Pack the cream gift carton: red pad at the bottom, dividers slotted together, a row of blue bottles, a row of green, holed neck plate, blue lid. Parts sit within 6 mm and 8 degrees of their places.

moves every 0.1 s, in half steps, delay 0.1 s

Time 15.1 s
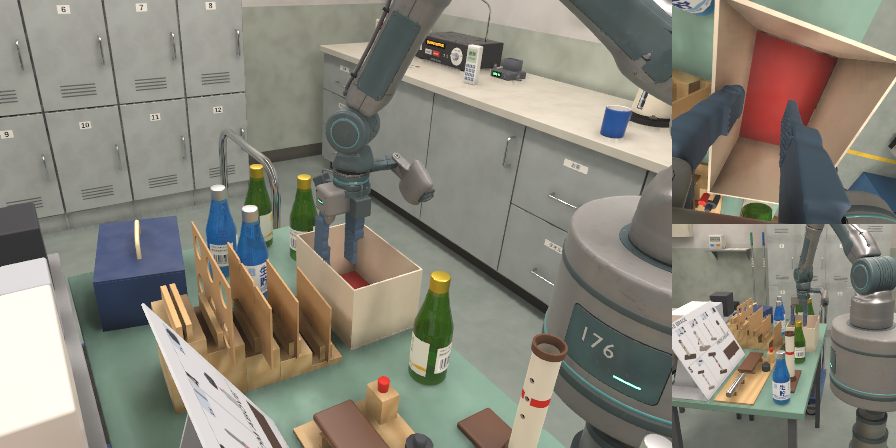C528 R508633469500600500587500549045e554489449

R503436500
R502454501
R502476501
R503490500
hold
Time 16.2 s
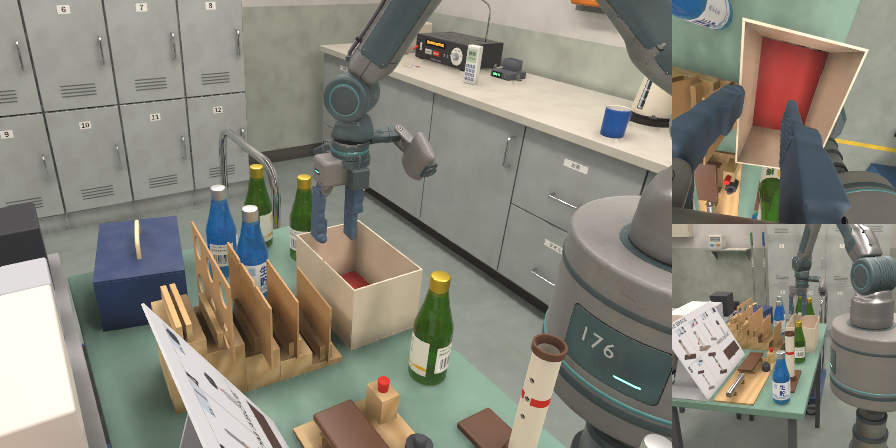C528 R506621467500600500592500539045e560480445

R485492479500536500500
R485492479500538500500
R487492478500538500500
R488490479499536502500
R487490481499536502500
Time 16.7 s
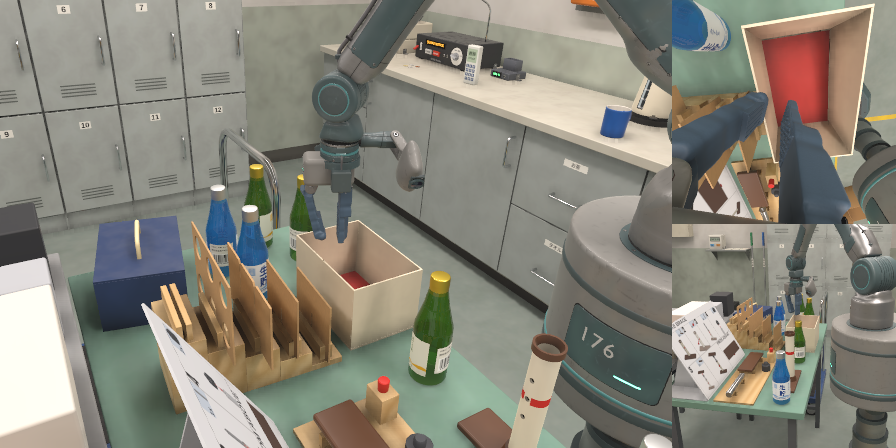C528 R502619462500600501600500505020e558480441

R485492479500538500500
R485492479500538500500
R487492481500536500500
R487490481499536502500
R487492481500536503500
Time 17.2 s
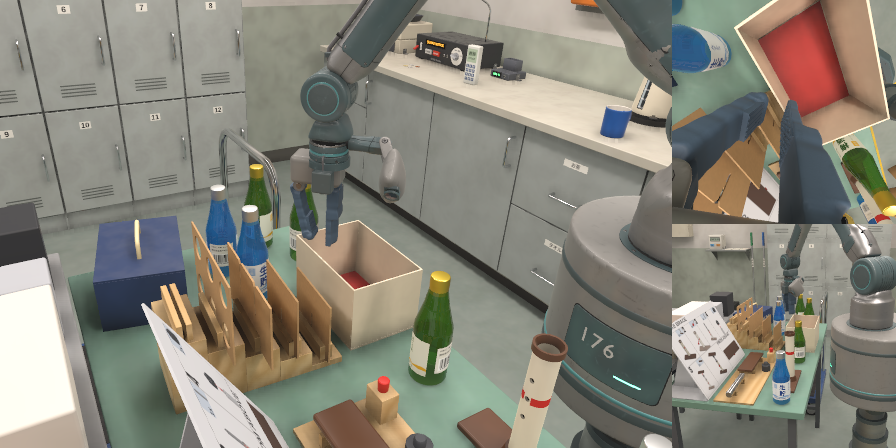C528 R497617456500600500596500470020e557481438

R487492481502538501500
R487492481500538500500
R487492481500536500500
R487492481499536502500
R487490481499536502500
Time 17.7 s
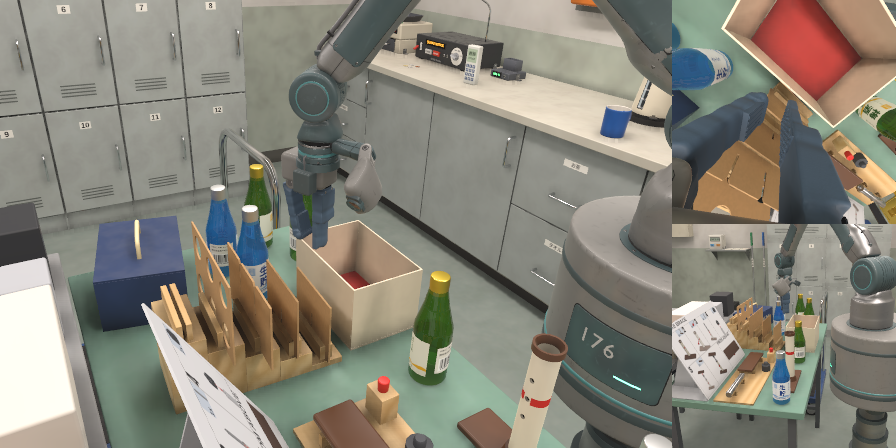C528 R493616451500600501579501439020e556481435

R487490481500538500500
R487492481500538500500
R487492481500536500500
R488492479499536502500
R487490478500538503500
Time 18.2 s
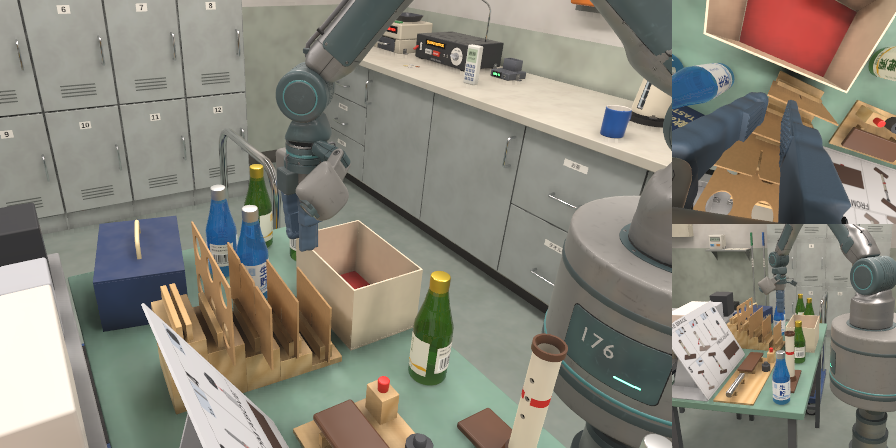C528 R489614446500600501553500415020e554482432

R487490481502538501500
R486490482500536500500
R487492481500536500500
R487492481500538500500
R487490481500538500500
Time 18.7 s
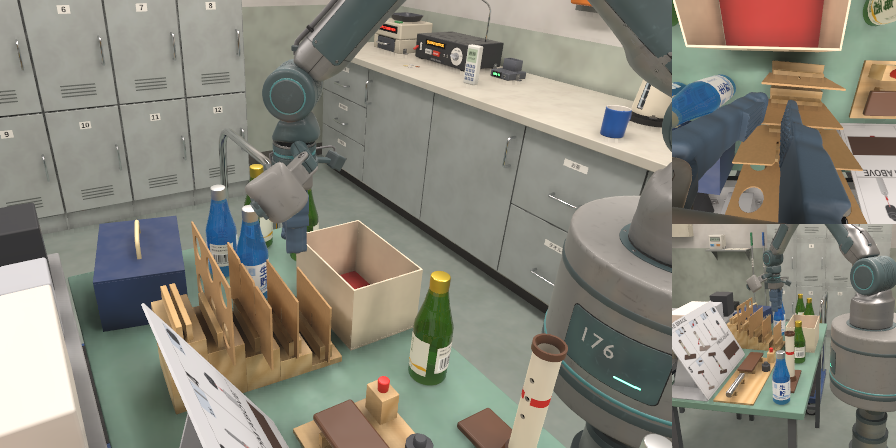C528 R484613441500600501521501402020e553483429

R487490481499536502500
R487492481500536503500
R488492479502536501500
R488492479500536500500
R487490481500538500500
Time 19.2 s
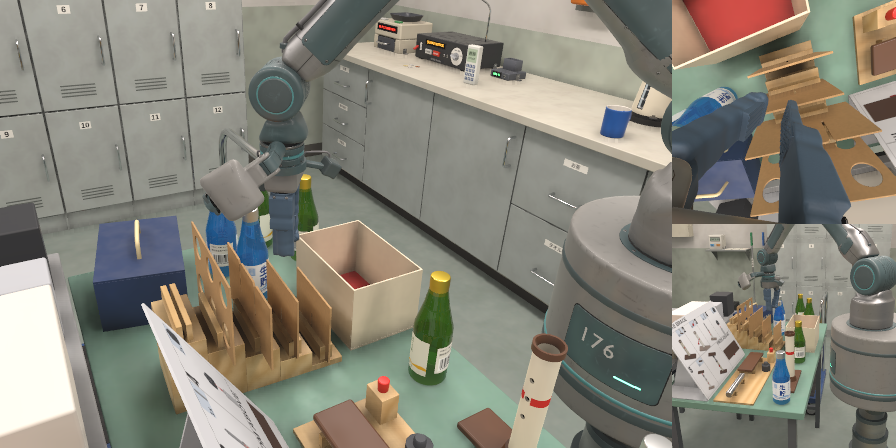C528 R480611435500600501486501401020e552484426

R487490481500538500500
R487490481499536502500
R487490481499536502500
R487490481502538501500
R485492479502538501500
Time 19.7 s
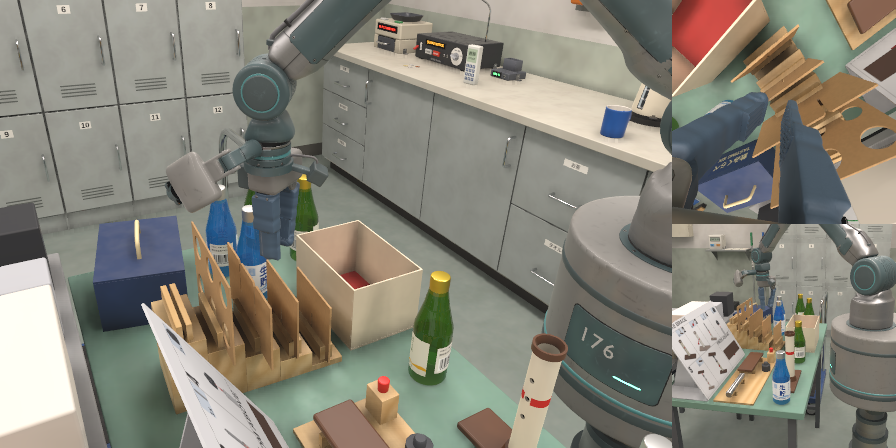C528 R476609430500600500452500412020e550485424

R487492478500536500500
R488492479500536500500
R485490479499538502500
R485490479499536502500
R487490481500534500500
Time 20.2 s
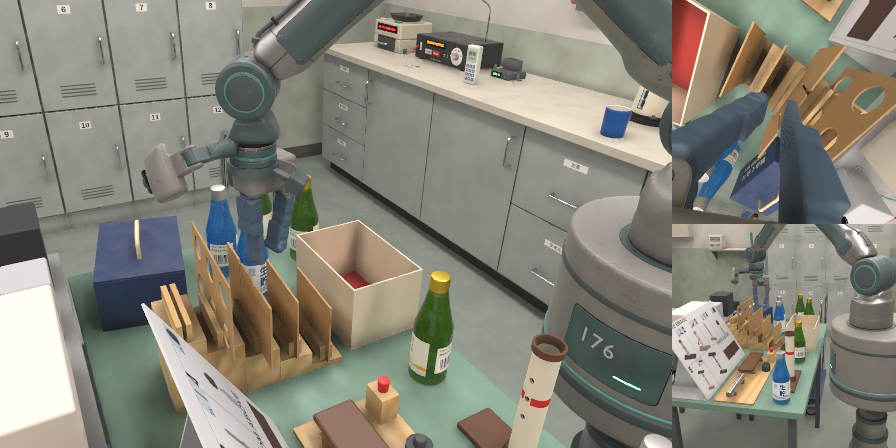C528 R472608424500600500425500434020e549487421

R490490480500530500500
R491492486502524501500
R495494489502516501500
R499496494500508500500
hold
